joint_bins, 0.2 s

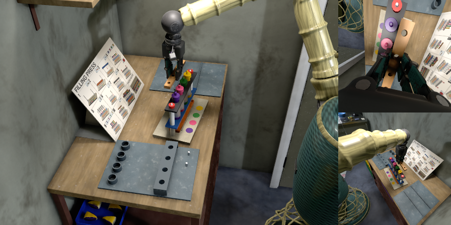R joints 156 23 25 95 -31 -73 -58, 725 -219 254, 0 1 -100, 100 -10 0, 26. Torso joints 477. Camera 405 997 1140, 21 -72 -66, -97 -25 -3

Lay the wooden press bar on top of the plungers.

133 129 129 139 128 131 134 45 128
